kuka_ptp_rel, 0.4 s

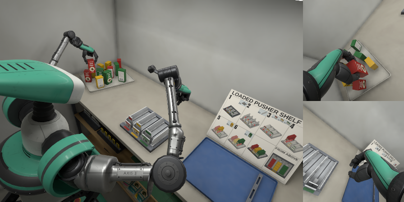R joints 117 58 -72 102 80 -93 43, 542 -237 280, -1 1 -100, 100 0 -1, 15, tips 16 32 124, 23 61 126, 7 62 125, -10 40 66, -21 39 60. L joints 78 61 -17 62 72 -97 -32, 554 542 204, 0 0 -100, -94 34 0, 39, tips 15 -20 124, 24 -73 125, 5 -74 125, -10 -42 56, -22 -42 51. Torso joints 189. Base. Camera -18 -588 772, 60 53 -60, 70 -72 6

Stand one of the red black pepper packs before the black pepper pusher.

R: PTP_REL {A1 -0.01, A2 0.05, A3 0.01, A4 0.02, A5 0.01, A6 0.02, A7 -0.02}
R: GRIP(15.4)
L: PTP_REL {A1 -4.73, A2 0.92, A3 2.17, A4 6.66, A5 3.43, A6 -0.66, A7 2.02}
L: GRIP(23.6)
